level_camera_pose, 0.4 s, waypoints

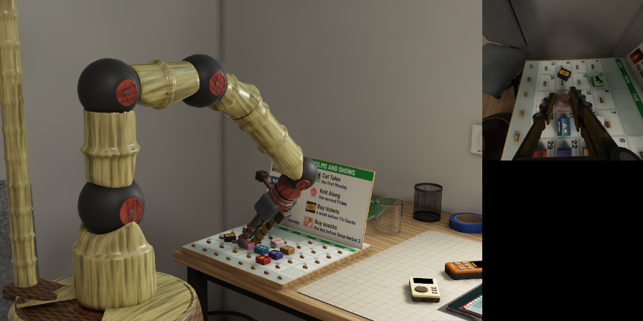R 14 740 1985, -46 76 46, 70 -1 71, 33. Base. Camera 785, 0 26 97, 100 1 0
R504685746454576546570499571033 B500500500

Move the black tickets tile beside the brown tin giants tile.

R503679747456576547573500569037
